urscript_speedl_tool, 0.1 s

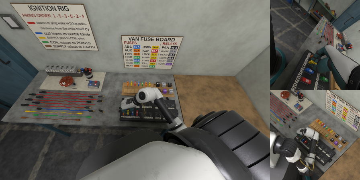R -48 658 283, 0 100 0, -100 0 5, 8, tips 15 34 125, 24 57 126, 7 57 126, -10 42 56, -22 41 51. Base. Head -25 55. Camera 720, 0 82 57, 100 0 0

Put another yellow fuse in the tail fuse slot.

speedl(in_tool([-0.002, 0.001, -0.007, 0.00, 0.00, 0.00]), a=5)
rq_move(211)
set_thumb([0.000, 0.000, 0.000])
set_index([0.000, 0.014, 0.000])
set_middle([0.001, 0.013, -0.005])
set_ring([0.001, -0.011, 0.031])
set_little([0.001, -0.015, 0.031])
set_base([0.000, 0.000, 0.00])
set_head([0.00, 0.00])
